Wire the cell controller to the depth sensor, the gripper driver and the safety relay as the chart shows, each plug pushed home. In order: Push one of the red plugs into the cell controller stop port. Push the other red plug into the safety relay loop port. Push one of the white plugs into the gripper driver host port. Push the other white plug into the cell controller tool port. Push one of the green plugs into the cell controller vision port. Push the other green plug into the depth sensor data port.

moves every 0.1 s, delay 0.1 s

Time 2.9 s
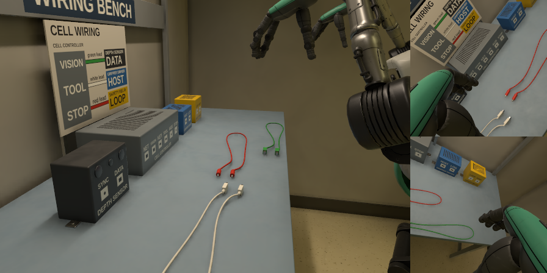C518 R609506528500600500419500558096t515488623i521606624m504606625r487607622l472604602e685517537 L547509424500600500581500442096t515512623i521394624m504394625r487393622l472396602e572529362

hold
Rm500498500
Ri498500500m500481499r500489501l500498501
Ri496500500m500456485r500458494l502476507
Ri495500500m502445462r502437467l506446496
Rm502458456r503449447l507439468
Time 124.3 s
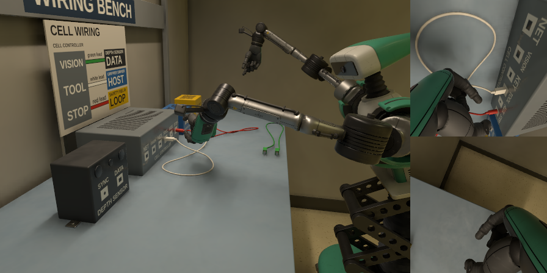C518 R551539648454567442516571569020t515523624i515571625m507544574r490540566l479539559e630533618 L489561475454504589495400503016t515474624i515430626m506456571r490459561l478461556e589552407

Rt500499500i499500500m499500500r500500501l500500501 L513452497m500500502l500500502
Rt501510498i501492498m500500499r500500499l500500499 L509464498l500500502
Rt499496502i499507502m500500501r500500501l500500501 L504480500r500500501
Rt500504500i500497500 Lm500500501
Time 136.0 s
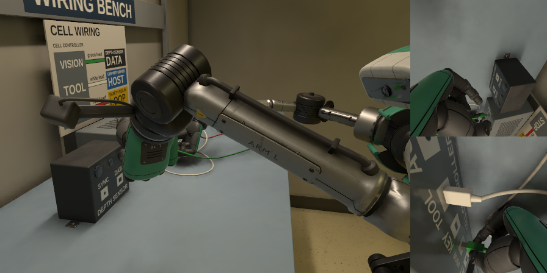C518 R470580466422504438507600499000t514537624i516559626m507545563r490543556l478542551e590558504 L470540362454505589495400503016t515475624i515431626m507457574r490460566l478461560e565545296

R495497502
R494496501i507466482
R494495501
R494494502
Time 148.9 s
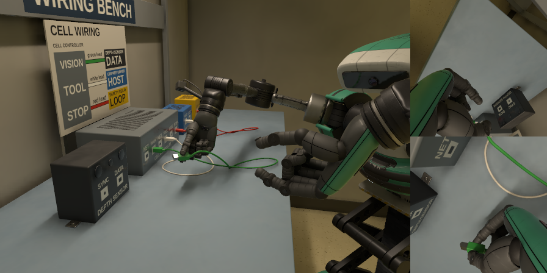C518 R487570424463527411490594533001t516535624i516558625m507545563r490543556l478542551e552550527 L523540344414505551494400500016t515475624i515431626m507457574r490460566l478461560e639544338

R463516475479530500500e495506471
R464518481481528502500
R468520490487519502500
R474517497493510502500
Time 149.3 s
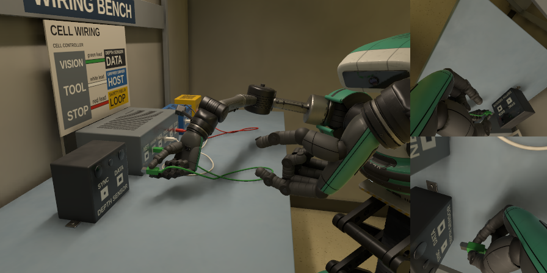C518 R470576414429505430501600507001t516535624i516558625m507545563r490543556l478542551e549553514 L523540344414505551494400500016t515475624i515431626m507457574r490460566l478461560e639544338

R485510502497504501500
R495503502
Rt502512497i502488496
R500500501t502507498i501493498m500500499
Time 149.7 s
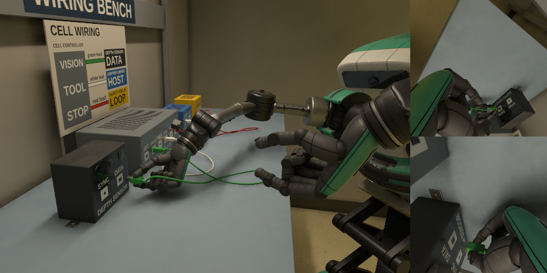C518 R463580413423500437500600500001t516535624i516558625m507545563r490543556l478542551e549556509 L523540345414505551494400500016t515475624i515431626m507457574r490460566l478461560e639544338

Rt502505499i501494498m499500500
Rm500500501r500499501l500500501
R500500501
hold
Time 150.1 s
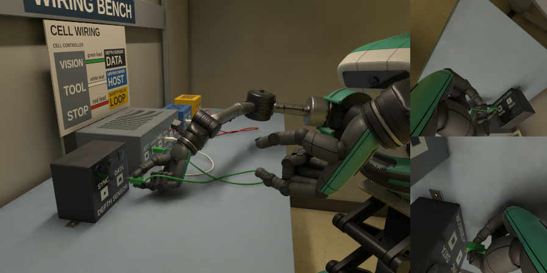C518 R463580413423500437500600500002t517535624i516558625m506545563r490543556l478542551e549557509 L523540344414505551494400500016t515475624i515431626m507457574r490460566l478461560e639544338

R500500501
hold
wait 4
R494500502t500507498i501493498
R488501503501500500500
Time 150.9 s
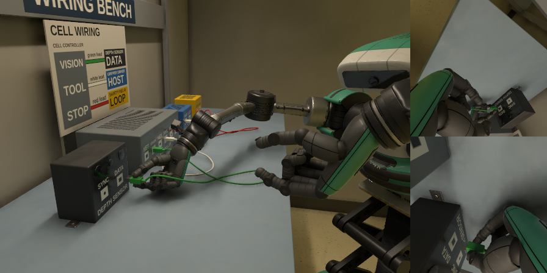C518 R463581413423500437500600500002t517534624i516558625m507545564r490542557l478542552e548557509 L523540344414505551494400500016t515475624i515431626m507457574r490460566l478461560e639544338

R489501502
R493500501
R495499502
R496499501
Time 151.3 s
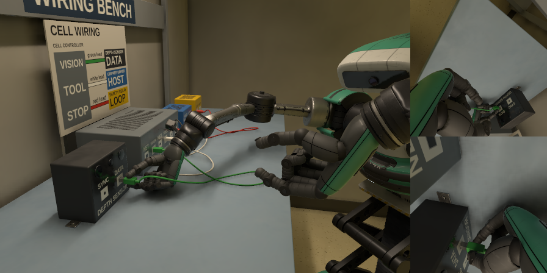C518 R459581414423501437500600501002t516535624i516559625m507545564r490542557l478542552e548558507 L523540344414505551494400500016t515475624i515431626m507457574r490460566l478461560e639544338

R497499501t501508498i501492498
Rt502510497i502490496m500500499r500501499l501500499
Rt502511497i502488496
Rt502512496i502486495
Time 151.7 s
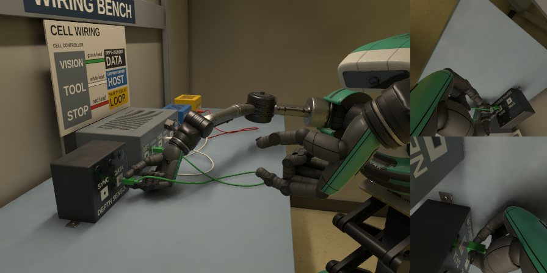C518 R458581414423501437500600501002t515535624i516559626m507545564r490542557l478542552e548558507 L523540344414505551494400500016t515475624i515431626m507457574r490460566l478461560e640544338

Rt503514495i503485494
R499499501t503519493i504480492
Rt504528487i506470485
R497498502499500500500t504530486i505468483
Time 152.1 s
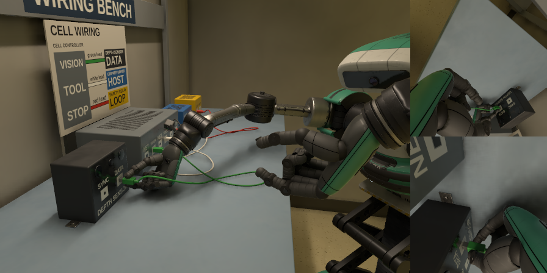C518 R458581414423501437500600501001t516536624i516559625m507545563r490543556l478542551e548558507 L523540344414505551494400500016t515475624i515431626m507457574r490460566l478461560e639544338

R496496502
R495496502t505529486
R493495502
R493495502500500500500
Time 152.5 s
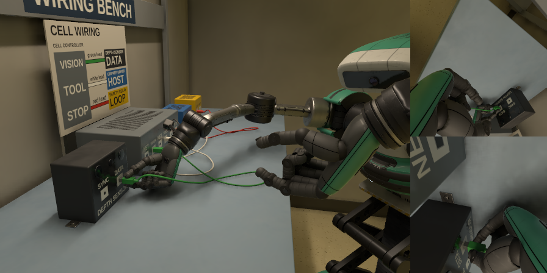C518 R457581414423501436501600500000t515537624i516558625m507545563r490543556l478542551e548558506 L523540344414505551494400500016t515475624i515431626m507457574r490460566l478461560e639544338

R492494503
R491494503
R490493504
R489492504t504529486
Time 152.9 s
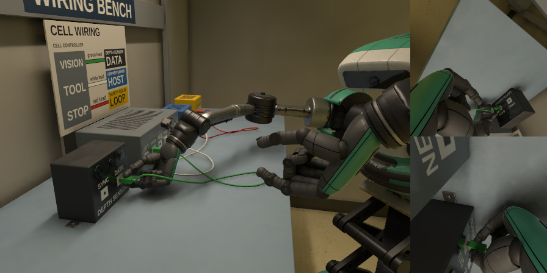C518 R456580414423502436502600501000t515538623i516560625m507545563r490543556l478542551e549558505 L524540344414505551495400500016t515475624i515431626m507457574r490460566l478461560e640544338

R487491504
R486491504
R488492504
hold
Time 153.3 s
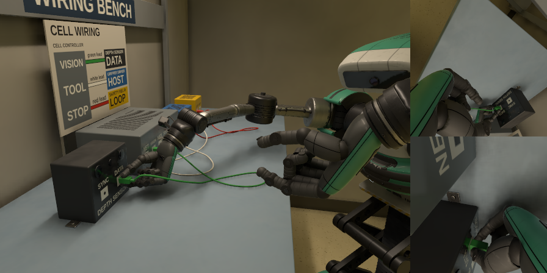C518 R454580415423503436502600501000t513541622i515562626m507545563r490543556l478542551e549558503 L524540344414505551495400500016t515475624i515431626m507457574r490460566l478461560e640544338

hold
R495495503
R499498502
R502500501
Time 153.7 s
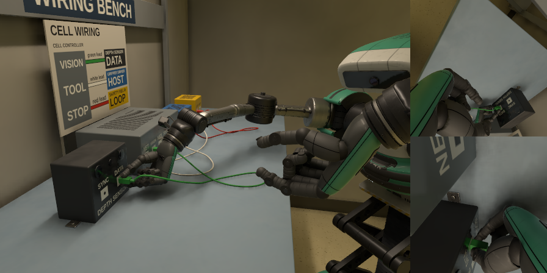C518 R455580415423502436502600501000t513541622i515563626m507545563r490543556l478542551e549558504 L523540344414505551495400500016t515475624i515431626m507457574r490460566l478461560e639544338

R504501500
R504501500
R503500501t504528485i506467483
hold
